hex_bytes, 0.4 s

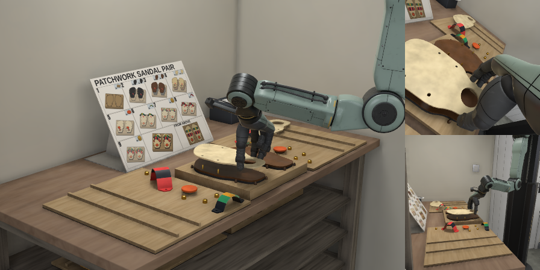R 136 588 1688, -7 100 5, 52 0 85, 77, tips 20 9 149, 31 106 150, 8 103 150, -13 52 67. Base. Camera 673, 0 29 96, 100 -1 0

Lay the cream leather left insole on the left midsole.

7E98098668057FD80C764800800800800800800800800800800800800800800800
